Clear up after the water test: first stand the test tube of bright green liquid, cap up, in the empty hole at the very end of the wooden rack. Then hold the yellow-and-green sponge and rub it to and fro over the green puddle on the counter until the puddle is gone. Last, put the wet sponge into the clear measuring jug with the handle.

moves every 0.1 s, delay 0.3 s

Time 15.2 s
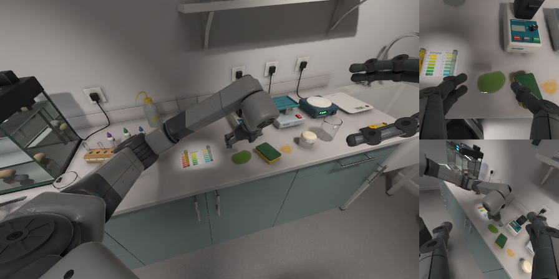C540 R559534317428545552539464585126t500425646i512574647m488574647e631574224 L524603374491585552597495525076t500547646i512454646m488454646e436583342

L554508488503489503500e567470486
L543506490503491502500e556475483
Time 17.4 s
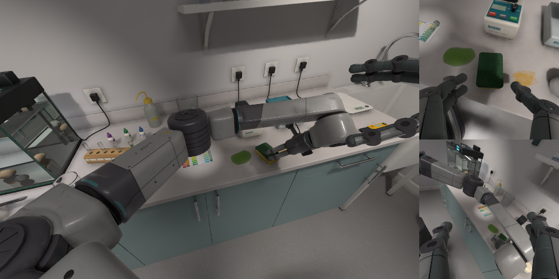C540 R559534317428545552539464585126t500425646i512574647m488574647e631574224 L558614370471580553588500548076t500547646i512454646m488454646e480562338

L496513504
hold
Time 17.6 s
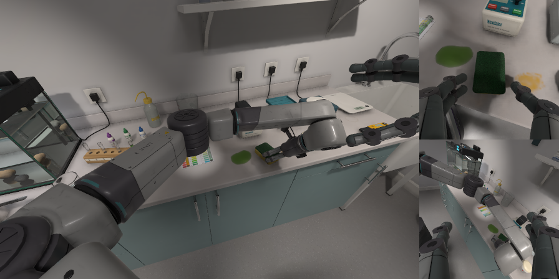C540 R559534317428545552539464585126t500425646i512574647m488574647e631574224 L557620373471580553588500548076t500547646i512454646m488454646e480562338

hold
Lt500497500i500503500m500503500
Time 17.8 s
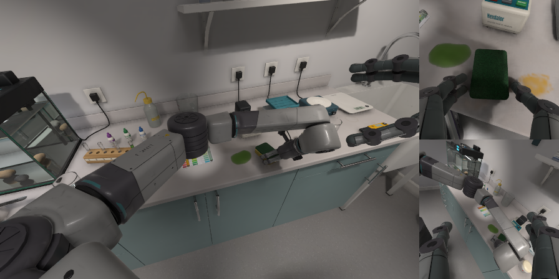C540 R559534317428545552539464585126t500425646i512574647m488574647e631574224 L555626375471580553588500548076t500547646i512454646m488454646e479564338

Lt500492500i500509500m500509500
Lt500488500i500512500m500512500
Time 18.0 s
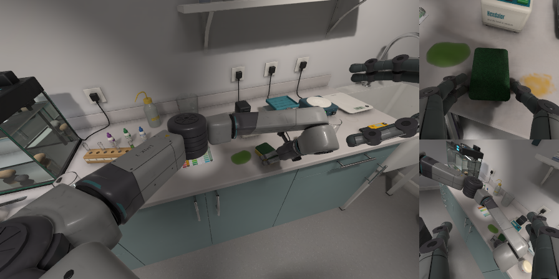C540 R559534317428545552539464585126t500425646i512574647m488574647e631574224 L555626376471580553588500548076t500547646i512454646m488454646e479565338

Lt500489500i500512500m500512500
Lt500497499i500502500m500502500
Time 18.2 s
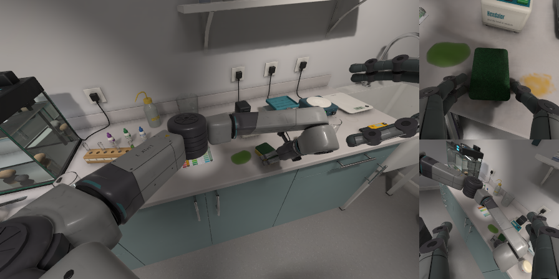C540 R559534317428545552539464585126t500425646i512574647m488574647e631574224 L555626376471580553588500548074t500546646i512455646m488455646e479565338

Lt500484496i500512498m500513498
Lt500471491i500522495m500523495
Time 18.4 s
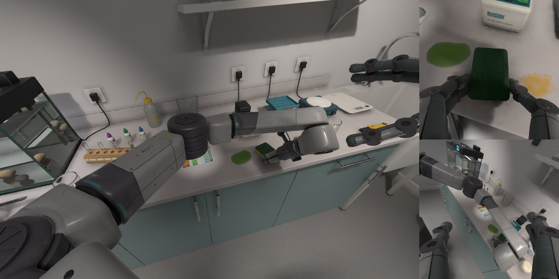C540 R559534317428545552539464585126t500425646i512574647m488574647e631574224 L555626376471580553588500548060t500539646i512462647m488461647e479565338

Lt500464487i500528492m500529492
Lt500470489i500525493m500526493
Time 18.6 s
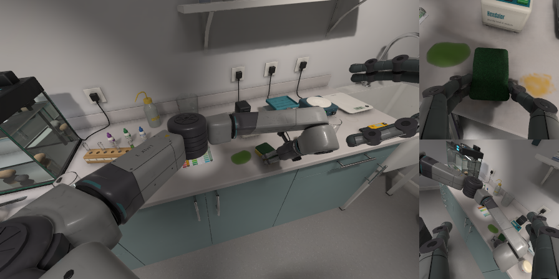C540 R559534317428545552539464585126t500425646i512574647m488574647e631574224 L555626376471580553588500548057t500538646i512464647m488463647e479565338

Lt500481494i500518496m500518496
Lt500490498i500511498m500512498
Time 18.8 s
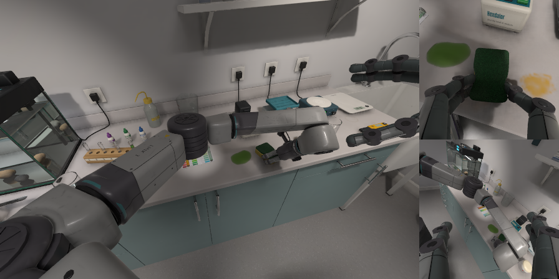C540 R559534317428545552539464585126t500425646i512574647m488574647e631574224 L555626376471580553588500548036t500526643i512473645m488472645e479565338

Lt500496501i500506500m500507500
Lt500498501i500503500m500504500
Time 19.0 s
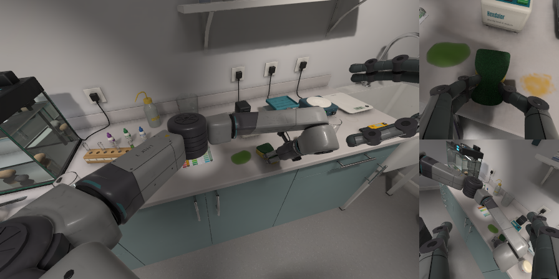C540 R559534317428545552539464585126t500425646i512574647m488574647e631574224 L555626376471580553588500548020t500516640i512480643m488479644e479565338

L498497500499501500500t500500501i500502501m500502500
L495489501499503500500i500502500
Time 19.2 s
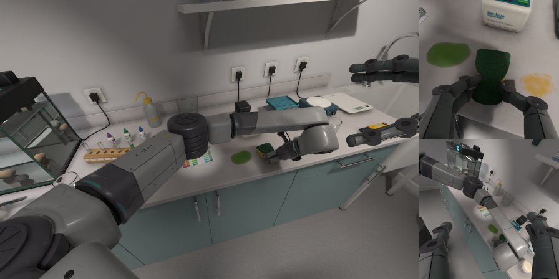C540 R559534317428545552539464585126t500425646i512574647m488574647e631574224 L555626376471580553588500548021t500518642i512480645m488479645e479565338

L491480503499506499500t500498500i500502500m500503500
L484479504499511499500m500503499
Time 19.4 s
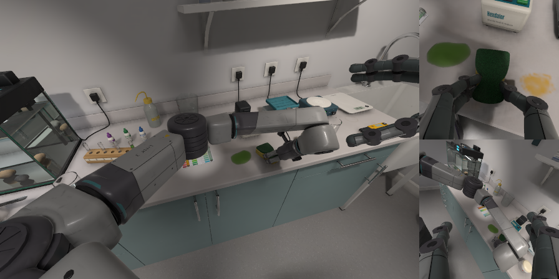C540 R559534317428545552539464585126t500425646i512574647m488574647e631574224 L555626376471580553588500548027t500522645i512479646m488478646e479565338

L479486504498515499500t500496499i500502499m500503499
L476493505498518500500t500496499
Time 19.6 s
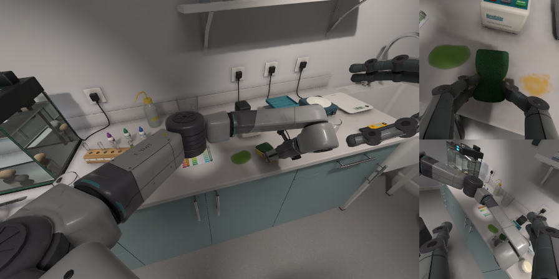C540 R559534317428545552539464585126t500425646i512574647m488574647e631574224 L554624376472580553589500546032t500525646i512477647m488476647e478564339

L475497506498519500500i500503499m500504499
L475499505498519500500
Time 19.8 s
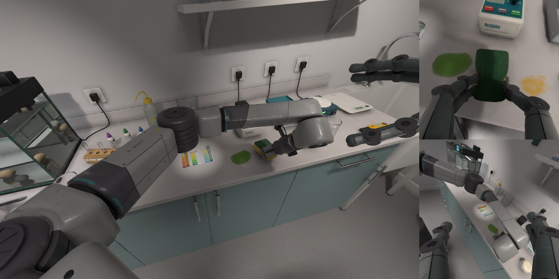C540 R559534317428545552539464585126t500425646i512574647m488574647e631574224 L551620377478581555593500538034t500527646i512476647m488474647e472562342

L475500505498518499500t500495499
L473502506497518499500
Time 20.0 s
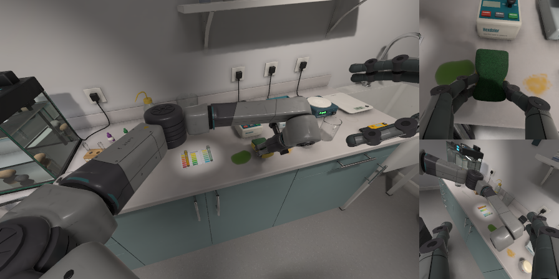C540 R559534317428545552539464585126t500425646i512574647m488574647e631574224 L547619378485582556597500525037t500528646i512475647m488474647e464561344

L470505507497518500500t500495499
L471509507498513500500i500503500
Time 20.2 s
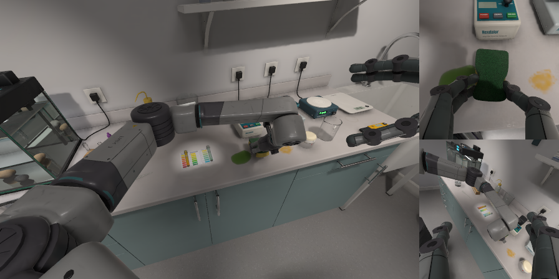C540 R559534317428545552539464585126t500425646i512574647m488574647e631574224 L542619379493582556599500512037t500528646i512475647m488473647e455560346

L476511505499508500500
L487507503t500495499
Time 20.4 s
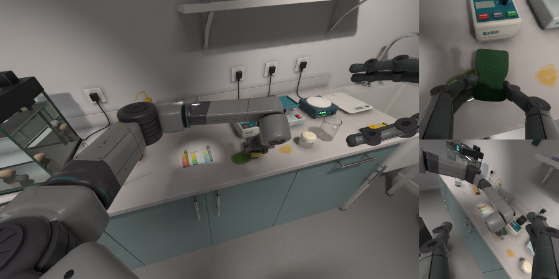C540 R559534317428545552539464585126t500425646i512574647m488574647e631574224 L537620380500583555600500499037t500529646i512475647m488473647e445560347

L495502501500501500500m500504499
hold
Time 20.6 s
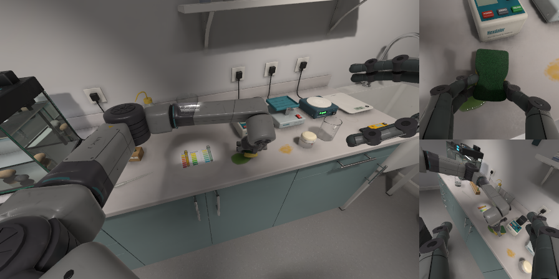C540 R559534317428545552539464585126t500425646i512574647m488574647e631574224 L532622382505584554600500491038t500529646i512474647m488473647e437560347

hold
hold
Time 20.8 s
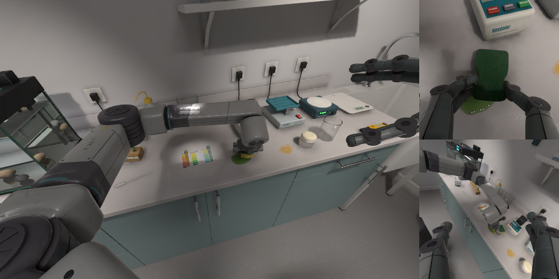C540 R559534317428545552539464585126t500425646i512574647m488574647e632574224 L530624382506584554599500489038t500529646i512473648m488473647e433561347

hold
L500498499
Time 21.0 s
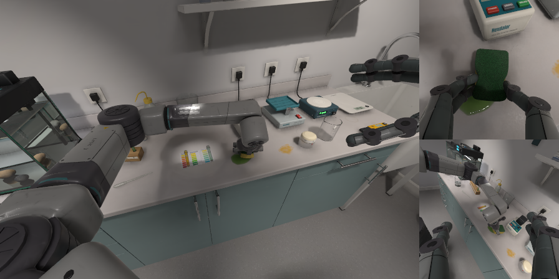C540 R559534317428545552539464585126t500425646i512574647m488574647e631574224 L530624382506584554599500489039t500529646i512473648m488473647e432561347

hold
hold
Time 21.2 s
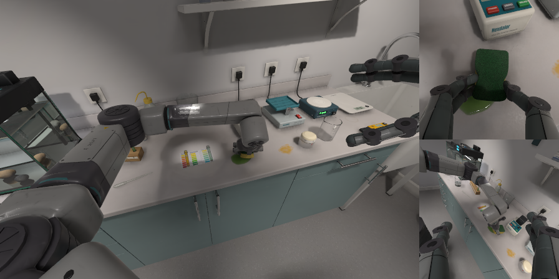C540 R559534317428545552539464585126t500425646i512574647m488574647e631574224 L530624382506584554599500489039t500529646i512473648m488473647e433561347

hold
L500504499501500500500
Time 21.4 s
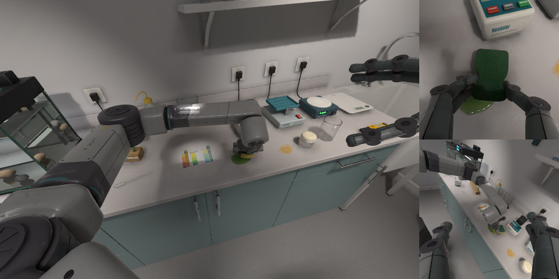C540 R559534317428545552539464585126t500425646i512574647m488574647e631574224 L530624382506584554599500489039t500529646i512473648m488473647e433561347

L500509496
L498508483
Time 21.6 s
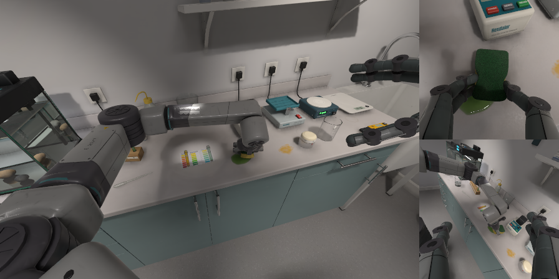C540 R559534317428545552539464585126t500425646i512574647m488574647e631574224 L530624382506584554599500489039t500529646i512473648m488473647e433561347

L496503468
L494501459
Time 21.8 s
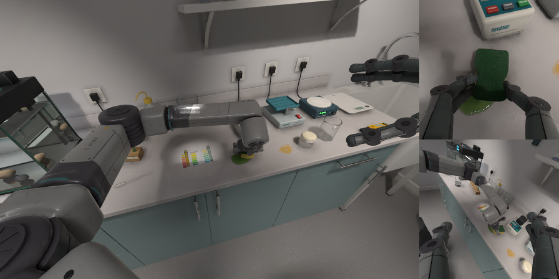C540 R559534317428545552539464585126t500425646i512574647m488574647e631574224 L530625382506584554599500489039t500529646i512473648m488473647e433561347

L493500463
L494499490
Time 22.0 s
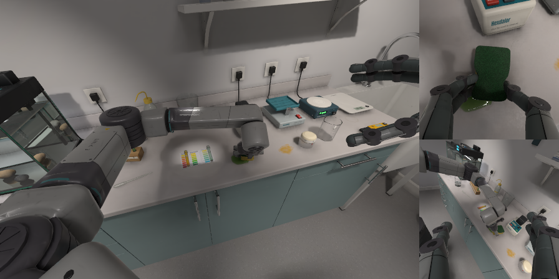C540 R559534317428545552539464585126t500425646i512574647m488574647e631574224 L530626378506584554599500489039t500529646i512473648m488473647e433562346

L496500521
L496500539
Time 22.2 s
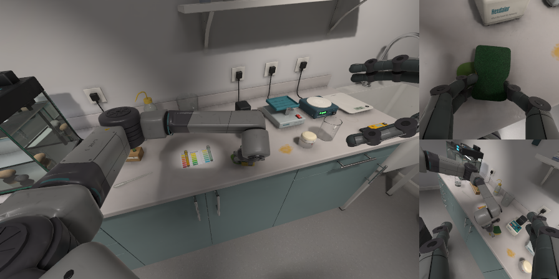C540 R559534317428545552539464585126t500425646i512574647m488574647e631574224 L529626370506583555599500489039t500529646i512473648m488473647e432562346

L495500536
L492499509
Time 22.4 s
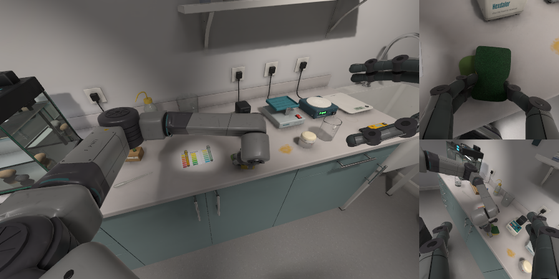C540 R559534317428545552539464585126t500425646i512574647m488574647e631574225 L528626369506583555599500489039t500529646i512473648m488473647e432563347

L489499480
L486499462
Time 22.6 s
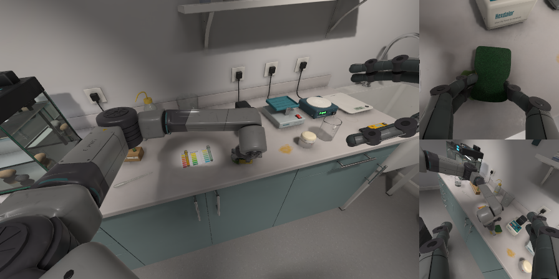C540 R559534317428545552539464585126t500425646i512574647m488574647e631574225 L527627378506584554599500489039t500529646i512473648m488473647e431562346

L486499463
L490499489
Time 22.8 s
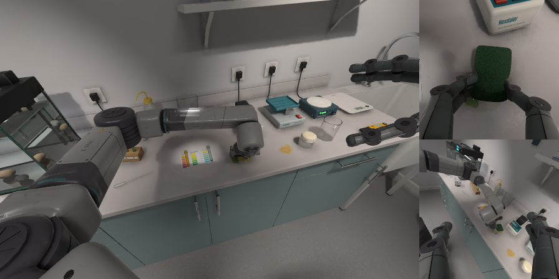C540 R559534317428545552539464585126t500425646i512574647m488574647e631574224 L526627379506584554599500489039t500529646i512473648m488473647e429562346

L494500520
L497500538
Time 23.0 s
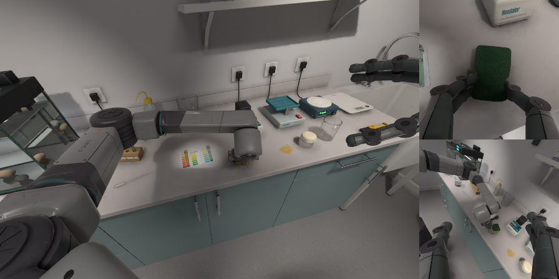C540 R559534317428545552539464585126t500425646i512574647m488574647e631574224 L523626371506584555599500489039t500529646i512473648m488473647e427562346

L496499536e498496500
L492499510
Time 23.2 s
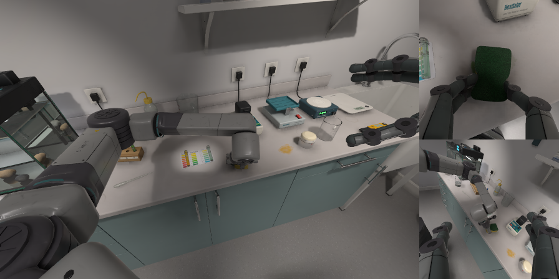C540 R559534317428545552539464585126t500425646i512574647m488574647e631574225 L522626371506583555599500489039t500529646i512473648m488473647e425563346

L488499480
L487499461
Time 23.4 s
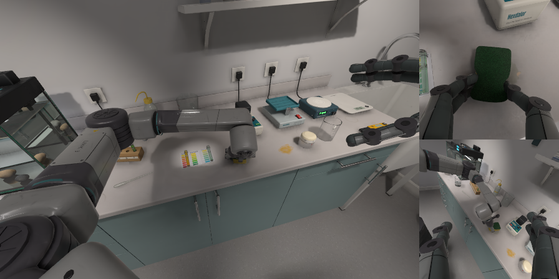C540 R559534317428545552539464585126t500425646i512574647m488574647e631574225 L521627379506584554599500489039t500529646i512473648m488473647e424562345

L488499464
L494499490
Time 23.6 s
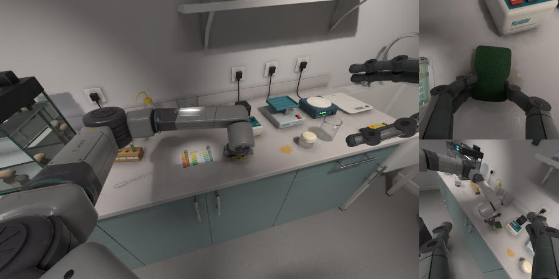C540 R559534317428545552539464585126t500425646i512574647m488574647e631574224 L519627379506584554599500489039t500529646i512473648m488473647e423561345

L501499520
L504499538
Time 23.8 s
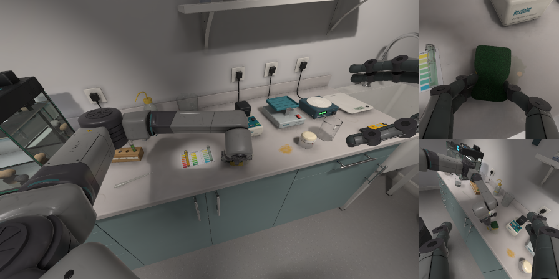C540 R559534317428545552539464585126t500425646i512574647m488574647e631574224 L517626372506584554599500489039t500529646i512473648m488473647e421561344

L504498539
L501488526
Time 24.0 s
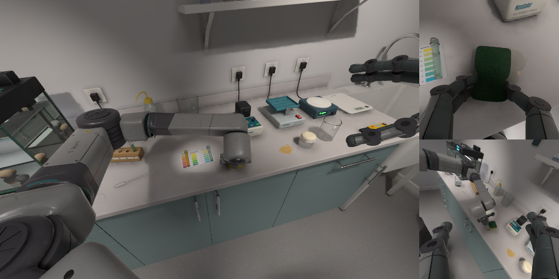C540 R559534317428545552539464585126t500425646i512574647m488574647e632574225 L516627370506584555599500489039t500529646i512473648m488473647e420562344

L497475514501498498500
L490464514501494496500
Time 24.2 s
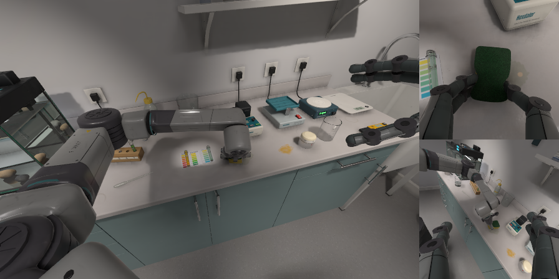C540 R559534318428545552539464585126t500425646i512574647m488574647e631574225 L517627378506584554599500489039t500529646i512473648m488473647e420562345

L483459521501489494500
L479461527501487493500e488486497
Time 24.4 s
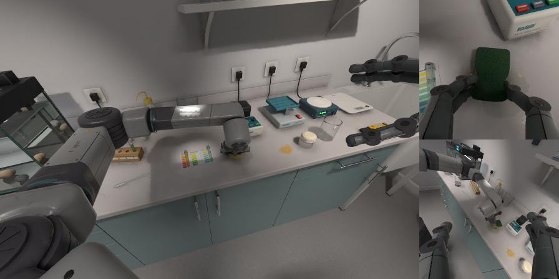C540 R559534317428545552539464585126t500425646i512574647m488574647e631574224 L517624384506584554599500489039t500529646i512473648m488473647e421561344

L479464528502487493500
L483470523501489494500
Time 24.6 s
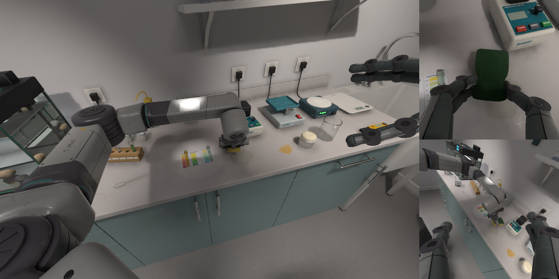C540 R559534317428545552539464585126t500425646i512574647m488574647e631574224 L514616388506583555600497495039t500529646i512473648m488473647e418559344

L488478515501492496500
L494487507501495498500
